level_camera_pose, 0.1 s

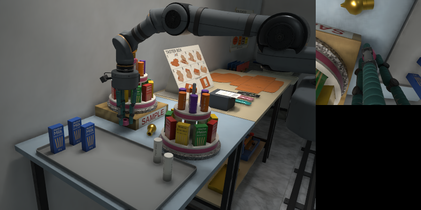R -114 399 903, 0 100 0, 41 0 -91, 31. Base. Camera 447, 1 34 94, 100 -4 0
R472600476500600500541500409031 B500500500

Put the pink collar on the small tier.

R474587475500600499541499409026
